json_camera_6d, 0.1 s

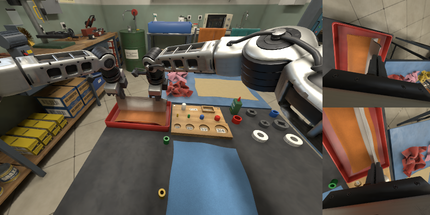R -16 -45 572, 3 51 86, 10 -86 51, 2. L -185 -55 584, 3 51 86, 9 -86 50, 2. Base. Head 0 39. Camera 437, 0 -78 -63
{"right": {"position": [-0.016, -0.045, 0.572], "rotation": [-0.995, -0.067, 0.077, 0.097, -0.856, 0.508], "gripper": 0.002}, "left": {"position": [-0.185, -0.055, 0.584], "rotation": [-0.995, -0.067, 0.072, 0.094, -0.858, 0.504], "gripper": 0.002}, "base": [0.000, 0.000, 0.000], "head": [0.000, 0.682]}

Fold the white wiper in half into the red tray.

{"right": {"position": [-0.017, -0.028, 0.570], "rotation": [-0.995, -0.066, 0.079, 0.097, -0.855, 0.509], "gripper": 0.000}, "left": {"position": [-0.187, -0.038, 0.583], "rotation": [-0.995, -0.067, 0.071, 0.093, -0.857, 0.506], "gripper": 0.001}, "base": [0.000, 0.000, 0.000], "head": [0.002, 0.681]}
